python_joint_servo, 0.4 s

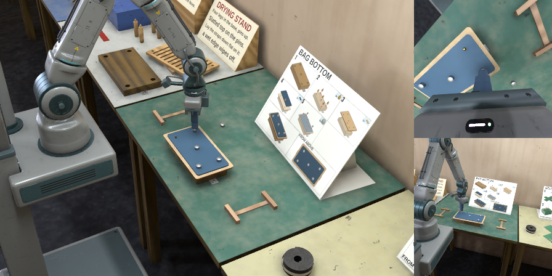R joints 5 25 -8 126 7 29 14, 447 -88 75, 0 0 -100, 56 83 0, 0. Torso joints 508. Base. Camera -189 -1349 1090, 38 70 -60, 88 -48 0
arm.servo_j([0.095, 0.440, -0.148, 2.200, 0.126, 0.513, 0.253])
arm.gripper.move(0.000)
torso.move(0.508)
base.move(0.000, 0.000, 0.000)

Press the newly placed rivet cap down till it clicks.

arm.servo_j([0.102, 0.469, -0.140, 2.202, 0.134, 0.483, 0.246])
